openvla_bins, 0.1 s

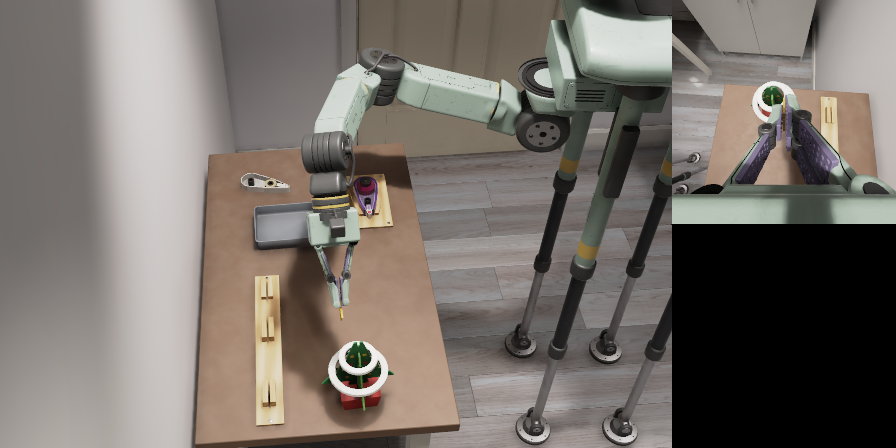R 7 123 1402, 10 99 11, -99 11 -9, 2. Base. Camera 2108, -2 -70 -72

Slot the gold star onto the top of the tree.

134 136 120 130 128 128 0 128 128 128
